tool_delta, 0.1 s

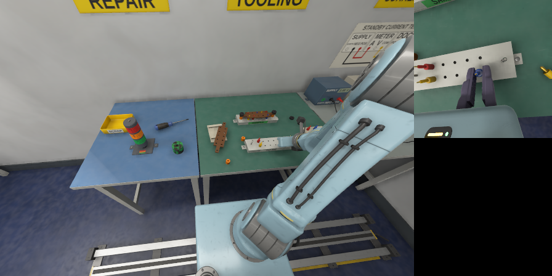R 386 527 427, -7 76 65, 99 0 11, 12. Base. Camera 585, 0 77 64, 100 0 0

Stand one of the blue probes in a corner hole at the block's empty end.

R496501505500500500490 B500500500
